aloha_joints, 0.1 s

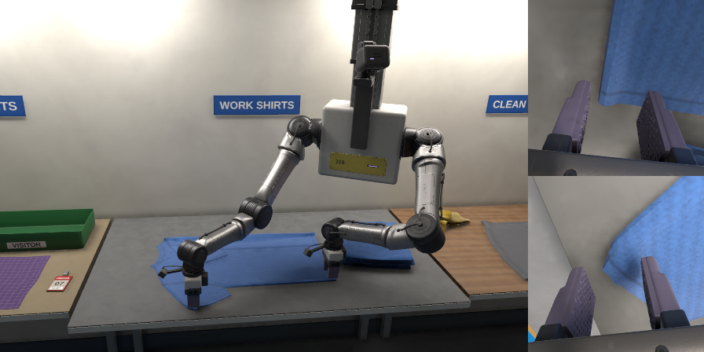R joints 38 15 11 51 4 -91 46, 598 -436 44, 0 -1 -100, -89 -45 0, 44. L joints 60 8 -114 110 51 -77 49, 260 -40 41, 0 0 -100, -89 -45 0, 44. Torso joints 446. Base. Camera 1689 169 944, -89 -30 -35, -33 94 2
[1.044, 0.143, -1.985, 1.915, 0.897, -1.346, 0.855, 0.46, 0.668, 0.253, 0.194, 0.892, 0.068, -1.590, 0.795, 0.47, 0.446, 0.000, 0.000, 0.000]

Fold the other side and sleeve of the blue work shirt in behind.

[1.026, 0.143, -1.995, 1.878, 0.885, -1.324, 0.835, 0.46, 0.679, 0.255, 0.193, 0.826, 0.067, -1.534, 0.790, 0.47, 0.446, 0.000, 0.000, 0.000]
